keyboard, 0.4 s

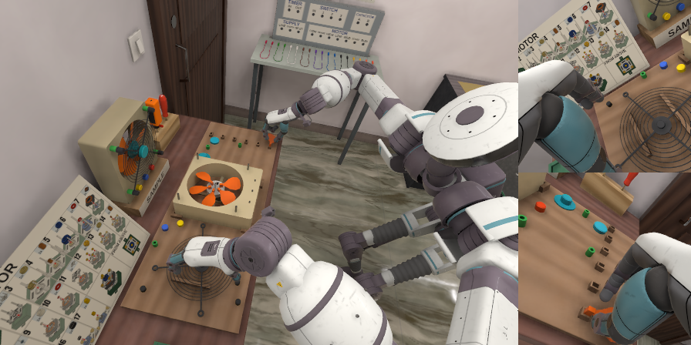R 147 811 936, -6 100 2, -97 -6 23, 8, tips 22 38 153, 24 79 155, 9 54 93. L -51 679 274, 0 100 0, 98 0 -18, 119, tips 22 14 152, 30 -130 154, 6 -130 154. Base. Camera 1697, 8 74 66, 99 -11 0

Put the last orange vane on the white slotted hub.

R> f16 s4 e1 j1
